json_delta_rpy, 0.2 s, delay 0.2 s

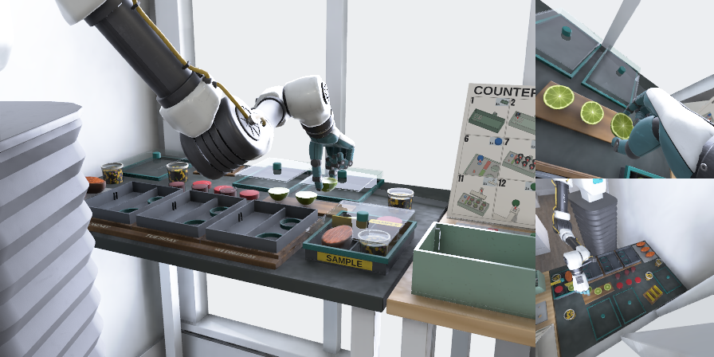R 500 -499 76, 1 0 -100, 90 -44 0, 25, tips 15 19 124, 15 74 125, 6 44 69, -10 41 62, -21 40 56. Base. Camera -706 -540 439, 95 13 -28, 13 -99 -2

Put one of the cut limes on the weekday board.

{"arm": {"position": {"x": -14.8, "y": 22.0, "z": 0.9}, "rotation": {"roll": -0.1, "pitch": 0.3, "yaw": -7.8}, "grip": 0.24, "index": {"index_x": 0.0, "index_y": 1.6, "index_z": 0.5}, "middle": {"middle_x": 0.0, "middle_y": 0.0, "middle_z": 1.1}, "little": {"little_x": 0.2, "little_y": -0.6, "little_z": 1.1}}}
